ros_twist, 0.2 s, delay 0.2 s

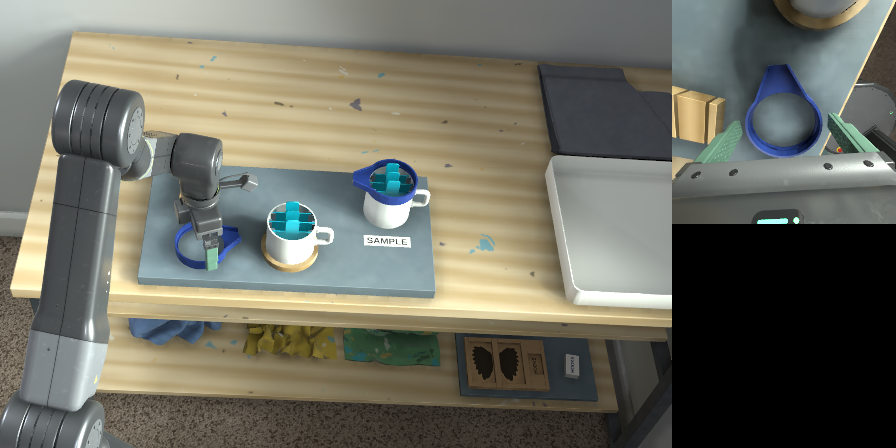R 575 94 56, 0 0 -100, -66 -75 0, 110. Base. Camera -317 -524 1512, 57 23 -79, 47 -88 9

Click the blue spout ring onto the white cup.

twist: {linear: {x: 0.000, y: 0.000, z: 0.000}, angular: {x: 0.00, y: 0.00, z: 0.00}}
gripper: {position: 0.070}
cmd_vel: {linear: {x: 0.000, y: 0.000}, angular: {z: 0.00}}
